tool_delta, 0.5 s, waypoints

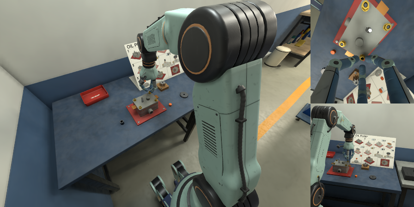R -32 439 490, -1 100 0, -64 0 77, 18, tips 0 -17 147, 15 8 147, -15 9 146. Camera 554, 0 76 65, 100 0 0

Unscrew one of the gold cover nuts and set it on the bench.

R500500500500500636499t500501500i500500500m500499500
